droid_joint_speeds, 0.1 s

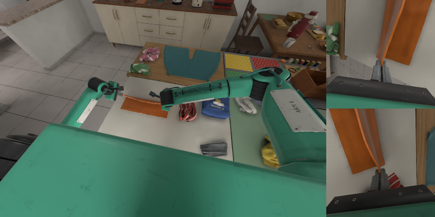R joints 82 8 -112 102 46 -73 19, 533 73 902, 47 6 -88, 88 -3 47, 3. L joints 1 42 -1 114 -139 79 105, 539 409 901, 47 -8 -88, -88 1 -47, 3. Torso joints 725. Base. Head 12 58. Camera 122 16 1501, 52 11 -85, 21 -98 0

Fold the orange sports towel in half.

[-0.16, -0.12, -0.21, 0.11, -0.57, -0.26, 0.44, 1.00, -0.48, -0.12, 0.17, 0.15, -0.31, -0.56, -0.04, 1.00, 0.000, 0.000, 0.000, 0.00, 0.00, 0.00]
